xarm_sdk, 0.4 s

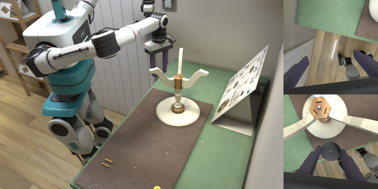R 505 -12 1026, -2 -1 -100, -77 -64 2, 57. L 432 297 1098, 0 0 -100, 0 -100 0, 128. Base. Camera 598 -972 1652, -15 77 -62, 99 14 -8
right.set_servo_cartesian([504.5, -12.3, 1026.0, 178.6, 0.5, -49.9])
right.set_gripper_position(375)
left.set_servo_cartesian([432.1, 296.9, 1098.3, 180.0, 0.0, 0.1])
left.set_gripper_position(850)
base.move(0.0, 0.0, 0.0)

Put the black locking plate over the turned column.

right.set_servo_cartesian([567.3, -47.7, 1078.3, 179.7, 0.0, -38.0])
right.set_gripper_position(308)
left.set_servo_cartesian([432.1, 296.8, 1098.3, 180.0, 0.0, 0.1])
